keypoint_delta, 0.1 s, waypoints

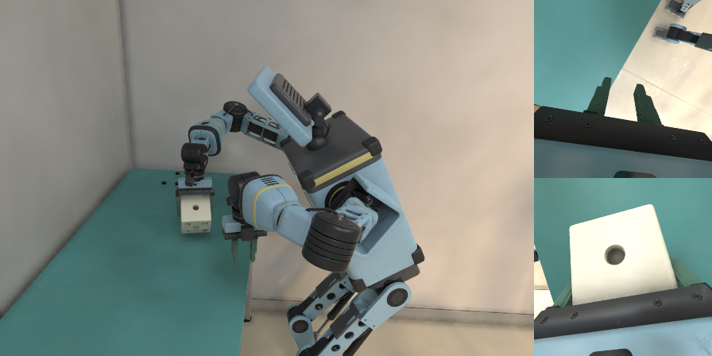R -216 693 1312, 2 99 -15, -98 -1 -19, 100. L -32 642 969, 1 100 0, 97 -1 25, 36. Base. Camera 786, 2 39 92, 100 -5 0

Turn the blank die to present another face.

R494516535498479430528480436 L500499500500501502500501501 B500500500
